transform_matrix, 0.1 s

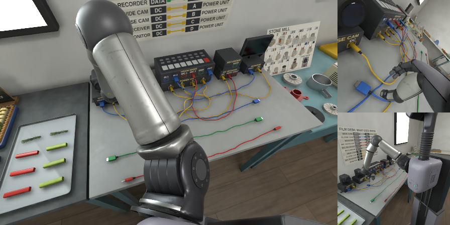R 284 -476 70, 7 -12 -99, -87 -49 -1, 38, tips 12 14 105, 20 65 105, 5 65 105, -8 34 55. Base. Head -77 53. Camera 67 -74 630, 13 -58 -80, -97 -22 0
matrix: 0.487 -0.871 0.072 0.284 -0.863 -0.492 -0.117 -0.476 0.137 -0.005 -0.991 0.070; gripper: 0.038; thumb: 0.012 0.014 0.105; index: 0.020 0.065 0.105; middle: 0.005 0.065 0.105; ring: -0.008 0.034 0.055
base: 0.000 0.000 0.000
head: -1.344 0.927

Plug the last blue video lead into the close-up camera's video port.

index: 0.020 0.064 0.105; middle: 0.005 0.065 0.106
head: -1.341 0.927
